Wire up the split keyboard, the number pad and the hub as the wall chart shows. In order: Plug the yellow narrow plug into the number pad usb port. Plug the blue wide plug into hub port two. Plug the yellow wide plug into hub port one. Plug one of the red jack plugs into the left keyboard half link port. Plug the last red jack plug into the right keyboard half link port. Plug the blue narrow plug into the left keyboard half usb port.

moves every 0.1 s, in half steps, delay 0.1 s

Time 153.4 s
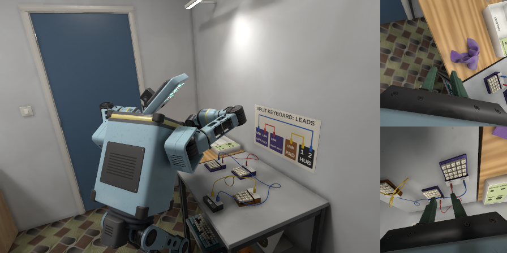C518 R521642559546589501478511597034e557579515 L433643602527589537595481475034e347576603

R488478475495506507500e496468486
R494490489e499484492
hold
R500500500
hold
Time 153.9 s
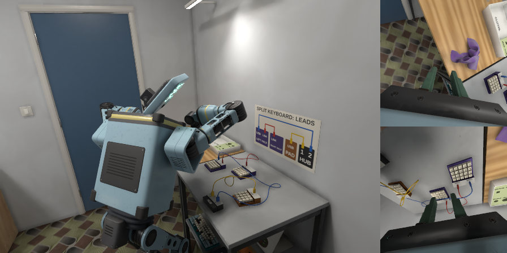C518 R518638555542591496481513597034e557572512 L433643602527589536595481475034e347576603

hold
hold
hold
hold
hold
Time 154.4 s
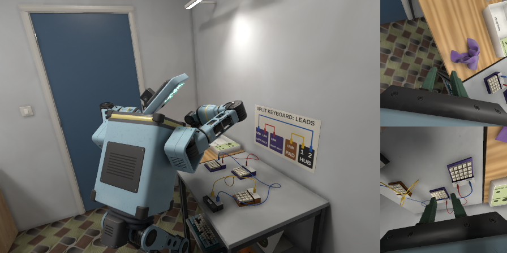C518 R518638555542591496481513597034e557572512 L433643602527589536595481475034e347576603

hold
hold
hold
hold
hold
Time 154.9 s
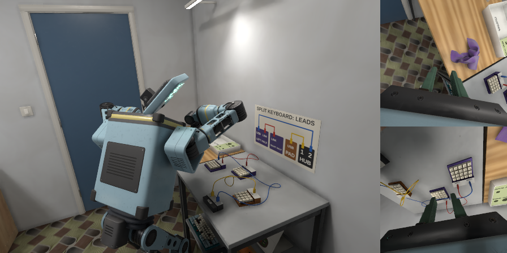C518 R518638555542591496481513597034e557572512 L433643602527589536595481475034e347576603

done
